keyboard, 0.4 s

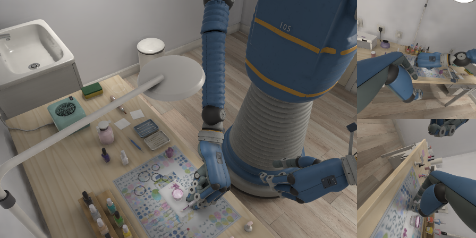R 47 906 474, -57 74 -35, 53 0 -85, 0, tips 27 56 198, 30 91 200, 11 72 102, -18 68 91. L 310 808 535, -50 63 59, 76 0 65, 26, tips 26 -38 198, 28 -112 199, 11 -70 119, -18 -64 106. Camera 932, -1 72 70, 100 1 0

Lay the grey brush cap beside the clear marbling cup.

R> z9 thumb -1 -15 4 index -2 17 3 middle 0 -2 14 ring 0 -3 15 L> x1
